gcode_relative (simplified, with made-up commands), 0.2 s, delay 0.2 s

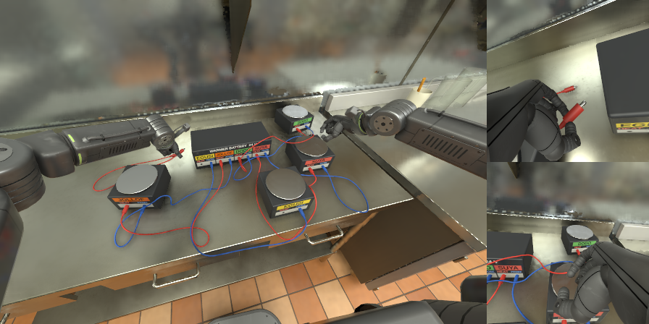R 560 -357 211, 20 50 -84, 94 -34 2, 9, tips 14 24 91, 15 55 92, 5 37 63, -8 34 55, -18 33 49. L 672 146 98, 1 -27 -96, -84 -52 14, 2, tips 14 -29 90, 15 -50 91, 6 -38 53, -8 -36 47, -18 -35 43. Base. Head -10 45. Camera 133 -15 567, 70 -12 -71, -17 -98 0

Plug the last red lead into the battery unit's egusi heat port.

T2 G91 G1 X0.0 Y0.0 Z0.0 A0.0 B0.0 C0.0 S0.0
M100 (base) -3.9 -40.6 2.8
